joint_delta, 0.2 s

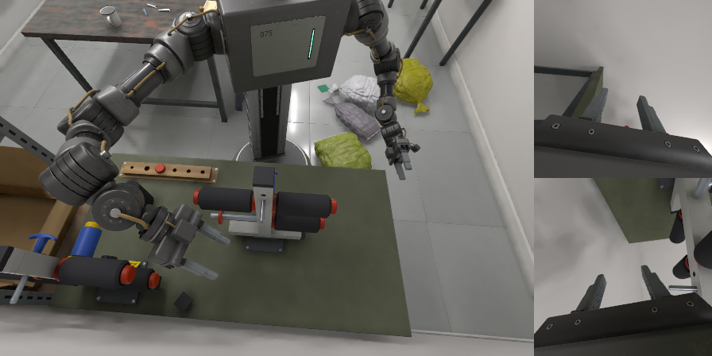R joints 84 49 -55 79 -70 12 54, 682 -298 346, 48 64 -59, -86 46 -21, 62. L joints -20 42 -15 102 19 20 -58, 480 384 57, 95 -28 14, -16 -5 99, 52. Torso joints 736. Base. Camera 794 -220 884, -44 11 -89, 23 97 0

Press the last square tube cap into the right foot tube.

R491491485497484408618500 B500500500
